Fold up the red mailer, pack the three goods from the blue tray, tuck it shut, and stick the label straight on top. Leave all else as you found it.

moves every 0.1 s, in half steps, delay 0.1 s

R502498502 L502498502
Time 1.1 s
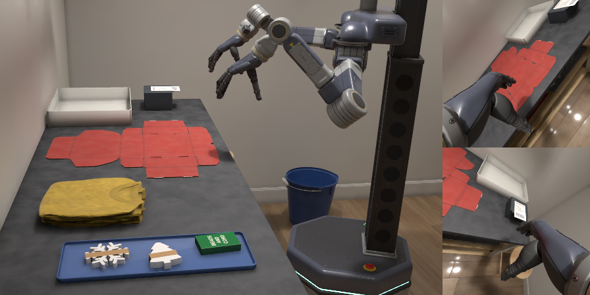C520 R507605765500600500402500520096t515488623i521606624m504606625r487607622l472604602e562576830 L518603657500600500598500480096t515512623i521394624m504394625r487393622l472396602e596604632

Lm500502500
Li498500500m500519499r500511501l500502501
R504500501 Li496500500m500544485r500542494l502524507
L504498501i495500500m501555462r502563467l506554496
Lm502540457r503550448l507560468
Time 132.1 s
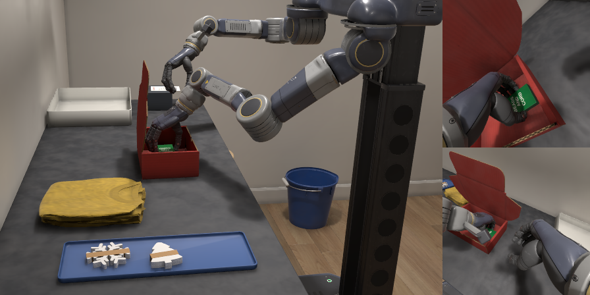C520 R470604677514591460406500467028t515525624i521569626m504568625r488569622l473571609e554564748 L462641635499600500598501521050t515487624i521422625m505422625r488425620l473425609e528596572

hold
hold
hold
Lt500493500i500503500m500503500r500500501
Lt500499500i500501500m500501500r500501500
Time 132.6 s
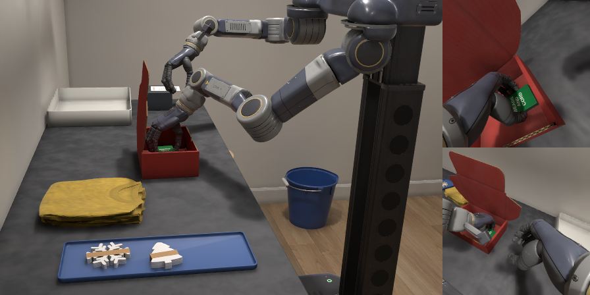C520 R470604677514591460406500467028t515525624i521569626m504568625r488569622l473571609e554564748 L462641635499600499598501521050t515487624i521422625m505422625r488425620l473425609e528596572

Lt500501500i500498500m500498500r500498500l500498500
Lt500502500i500497500m500497500r500497500l500497500
Lt500503500i500496500m500496500r500495501l500495500
Li500496500m500496500
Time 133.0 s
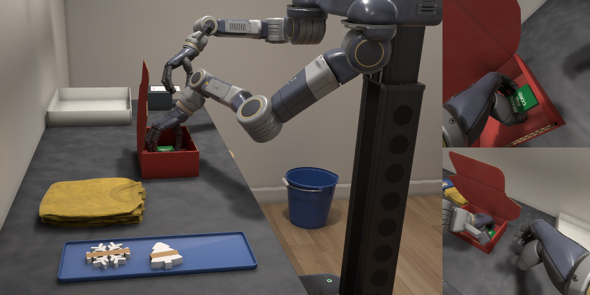C520 R470604677514591460406500467028t515525624i521569626m504568625r488569622l473571609e554564748 L462642635500600500598500521056t515490624i521419625m505419625r488422620l473422609e528597572

Lt500502500r500498500
Lt499500500r500495500l500494500
L502492498t500499500r499495501l500494500
L502480498t500499500
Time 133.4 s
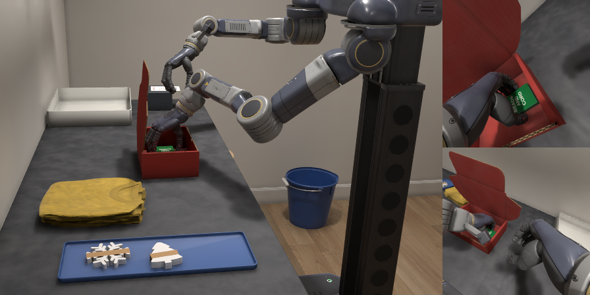C520 R470604677514591460406500467028t515525624i521569626m504568625r488569622l473571609e554564748 L462642635500600500598500521060t515491624i521416625m505417625r488417621l473415609e528597572

L502458498
L502432498m499499500
L511418494
L528416489
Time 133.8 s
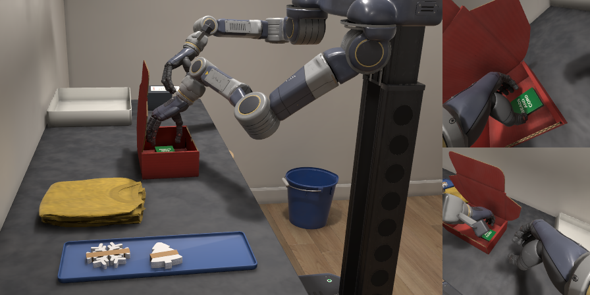C520 R470604677514591460406500467028t515525624i521569626m504568625r488569622l473571609e554564748 L463628635500600500598500521060t515491624i521416625m504416625r487416622l473414609e526593571

L543426475e492486476
L553440455
L550462426500498498500i500499500r500499500l499499500
L541484398
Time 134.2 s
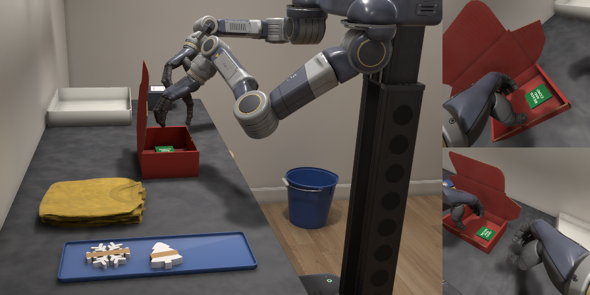C520 R470604677514591460406500467028t515525624i521569626m504568625r488569622l473571609e554564748 L472616627499600500598501521060t515491624i521416625m504416625r487415622l473414609e526592566

L534496380498496500500t500501500i500499500m500499500l500499500e544530412
L533500374498496500500e555528410
L533500374i500499500m500499500r500499500l500499500e566528416
L533500374500498498500e575528424
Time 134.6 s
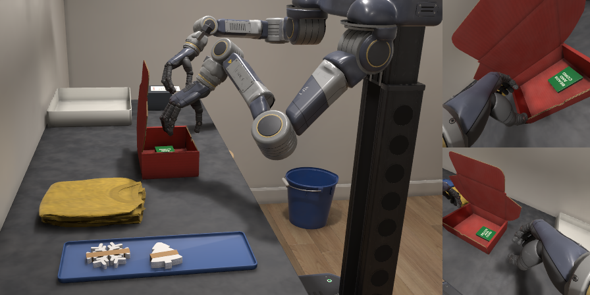C520 R470604677514591460406500467028t515525624i521569626m504568625r488569622l473571609e554564748 L479615601499600500597500524061t515492624i521415625m504415625r487415622l473412609e536599548

L533500374500496498500t500501500i500499500m500499500r500499500e579524433
L528500375498496500500e584522442
L523502374498496500500t500501500i500499500m500499500r500499500l500499500e582516452
L515502373500496500500e578512461
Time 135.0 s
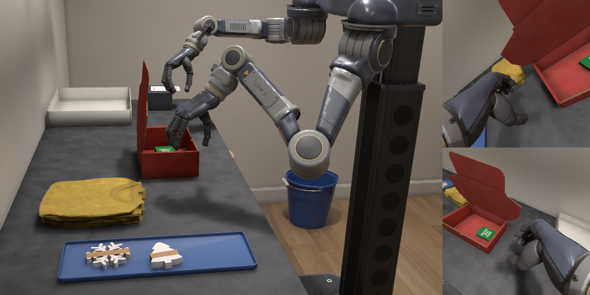C520 R470604677514591460406500467028t515525624i521569626m504568625r488569622l473571609e554564748 L486615570500600500597500526063t515492624i521414625m504414625r487414622l472411609e558606530

L504502373500494500500t500501500i500499500m500499500r500499500e567506467
L492504373500494500500e552498473
L486506374500494500500t500501500i500499500m500499500r500499500e539490474
L482506373498494500500t500501500
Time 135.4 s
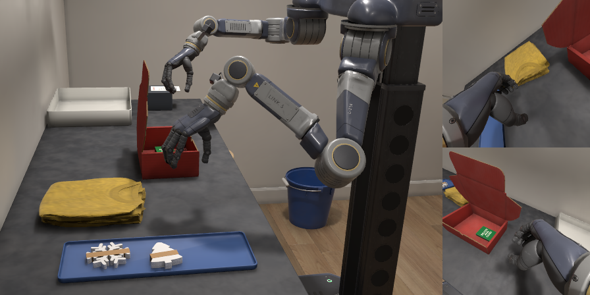C520 R470604677514591460406500467028t515525624i521569626m504568625r488569622l473571609e554564748 L484616542500600501595500530065t515493624i521413625m504413625r487413622l472410609e571606523

L482504373498494500500t500501500i500499500m500499500r500499500l500499500
L482504373500494500500t500501500
L482504375500494502500t500501500i500499500m500499500r500499500e507476475
L482506375500494502500t500501500e501470472
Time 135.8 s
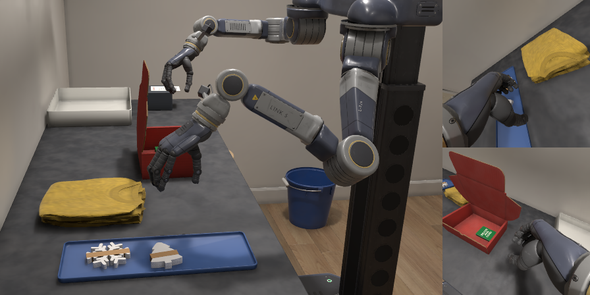C520 R470604677514591460406500467028t515525624i521569626m504568625r488569622l473571609e554564748 L480617517501600501594499534066t515494624i521413625m504413625r487412622l473411609e574603520

L485508379500494502500t500501500i500499500m500499500r500499500e494470477
L485514390498494502500e489474482
L488528417l500498499
L494548454498498500500
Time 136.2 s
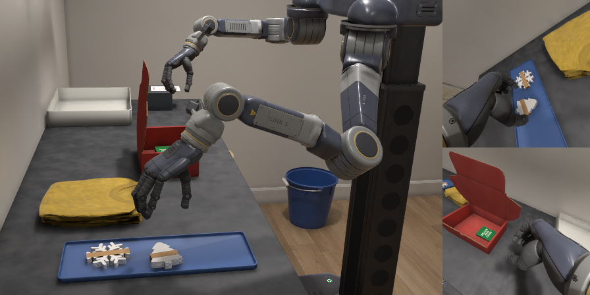C520 R470604677514591460406500467028t515525624i521569626m504568625r488569622l473571609e554564748 L477620491500600500593500537068t515494624i521412625m504412625r487411622l473411609e573597514

L497552483500498500500
L500542498
L502524502l499497499
hold
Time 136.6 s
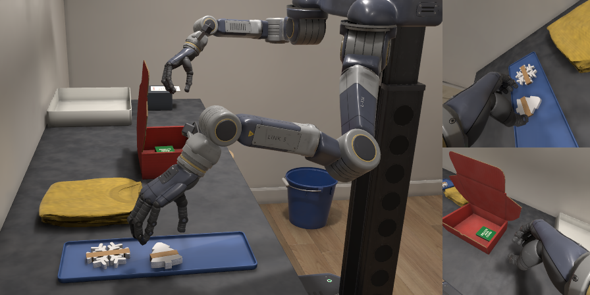C520 R470604677514591460406500467028t515525624i521569626m504568625r488569622l473571609e554564748 L476630487500600500592499538068t515495624i521412625m504412625r487411622l473412610e573599516

hold
hold
L504506499500502500500t500501500l499497499
L507516497i500499500m500499500r500499500
L509530496500504500500
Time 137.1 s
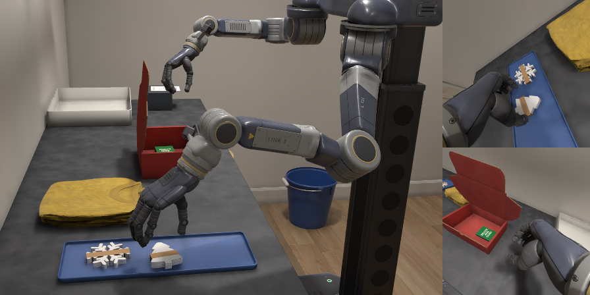C520 R470604677514591460406500467028t515525624i521569626m504568625r488569622l473571609e554564748 L476632487500600500593500537068t515495624i521412625m504412625r487411622l473411609e573600517

L509538496500506502500
L507538497
L504530499
L502520500
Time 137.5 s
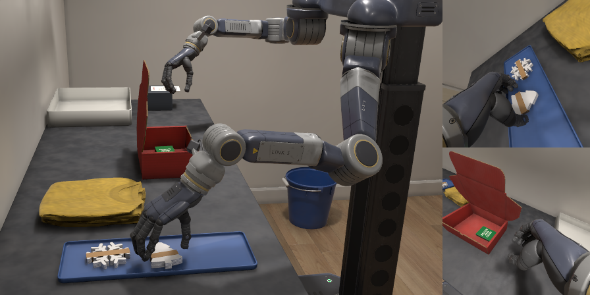C520 R470604677514591460406500467028t515525624i521569626m504568625r488569622l473571609e554564748 L478640486500600500594500535070t515495624i522411625m504411625r487410622l473411609e575603519

L500510502
L502504502
hold
hold
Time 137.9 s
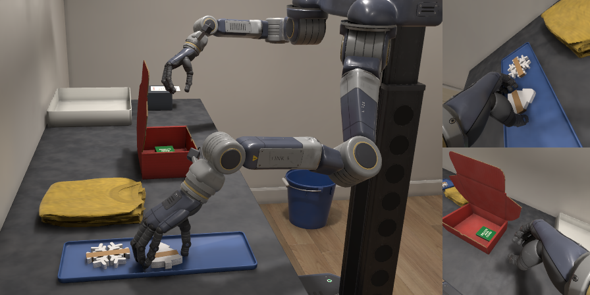C520 R470604677514591460406500467028t515525624i521569626m504568625r488569622l473571609e554564748 L477642486500600500594500535070t515495624i522411625m504411625r487410622l473411609e575603519

Lt500496500i499505500m500504500r500504500l500502500
Lt500495500m500505500r500505500l500503500
L502500500t500495500i500505500m500505500r500505500l499502500
Lt500496500i500505500m500505500r500505500l499499499
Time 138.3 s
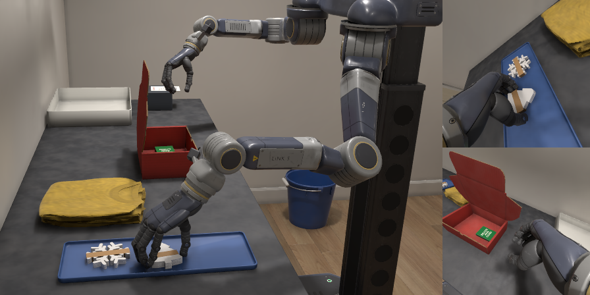C520 R470604677514591460406500467028t515525624i521569626m504568625r488569622l473571609e554564748 L477642486500600500594500535062t515492624i521415625m504415625r487414622l474416611e575603519

Lt500496500i500505500m500505500r500505500l499497498
Lt500496500i500505500m500505500r500505500l499497498
Lt500496500i500505500m500505500r500505500l499492498
Lt500501500i500505500m500505500r500505500
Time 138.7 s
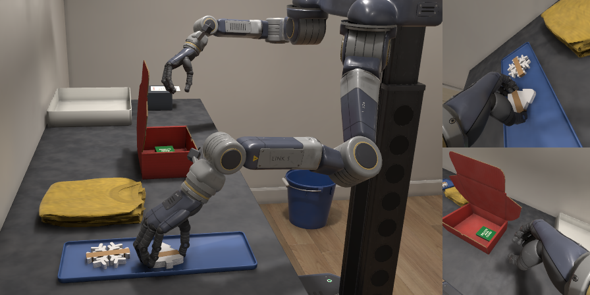C520 R470604677514591460406500467028t515525624i521569626m504568625r488569622l473571609e554564748 L478642486500600500594500535053t515489624i521421625m504420625r487420622l474418611e575603519

Lt500498500i500501500m501500500r500505500
Lt500492500i500502500r500501500
Lt500485499i500503500m500500499r500501500
Lt500484498i500505499m500503499
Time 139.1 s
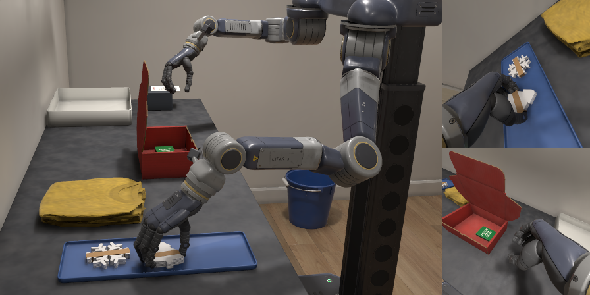C520 R470604677514591460406500467028t515525624i521569626m504568625r488569622l473571609e554564748 L478642486500600500594500535052t515489625i521422625m504421625r487423622l472410609e575603519

Li500507499m500505499
Li500508499
hold
Lr501502499
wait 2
L502492500
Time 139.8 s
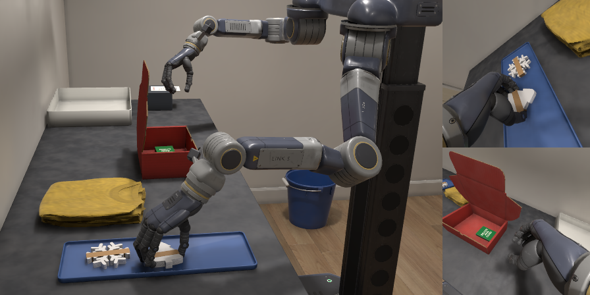C520 R470604677514591460406500467028t515525624i521569626m504568625r488569622l473571609e554564748 L478642486500600500594500535051t515487624i521422625m504421625r487423621l472410609e575603519

L502480500e498488489
L500456498
L502432500
L503414507
